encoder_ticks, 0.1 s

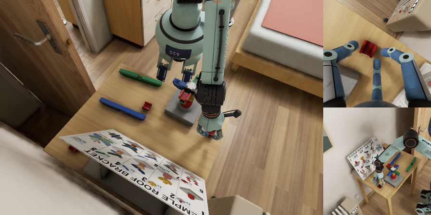R joints -16 38 94 23 34 11, 508 223 48, 6 28 -96, 97 -22 -1, 41, tips 0 -51 147, 15 9 147, -15 8 147. Torso joints 242. Camera 822 60 709, -49 -8 -87, -24 97 5
1863,2481,3114,2306,2429,2168,41,0,-51,147,15,9,147,-15,8,147,242

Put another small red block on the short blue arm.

1864,2500,3114,2318,2411,2153,41,0,-51,147,14,9,147,-15,8,147,242
